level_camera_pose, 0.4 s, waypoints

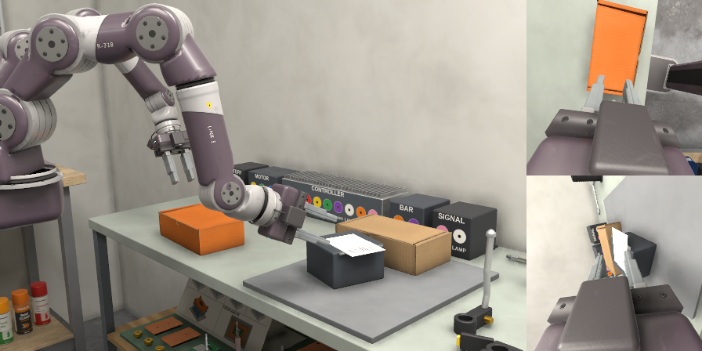R 102 321 1032, 80 44 41, -34 89 -28, 35. L -224 312 1496, 27 88 -38, -82 1 -57, 36. Base. Camera 464, -1 21 98, 100 3 0
R525580508580544541466589472035 L444578624527588462418501443036 B500500500

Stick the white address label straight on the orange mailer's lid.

R530586504582544537461590482035
